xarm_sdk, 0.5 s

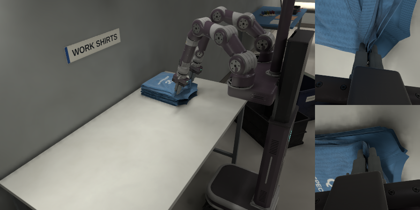R 514 -164 94, 25 -1 -97, -97 2 -25, 8. L 508 51 93, 26 -1 -97, -97 2 -26, 8. Base. Camera -282 1402 904, 50 -71 -50, -83 -56 -4
right.set_servo_cartesian([513.8, -163.8, 94.1, -165.5, -0.3, -91.4])
right.set_gripper_position(76)
left.set_servo_cartesian([507.7, 51.0, 92.8, -165.0, -0.2, -91.1])
left.set_gripper_position(69)
base.move(0.0, 0.0, 0.0)

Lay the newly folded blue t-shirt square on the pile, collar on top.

right.set_servo_cartesian([503.2, -163.5, 90.9, -168.1, -0.1, -91.4])
right.set_gripper_position(376)
left.set_servo_cartesian([495.9, 51.2, 90.7, -168.8, 0.0, -90.6])
left.set_gripper_position(376)
base.move(0.1, 0.1, 0.0)
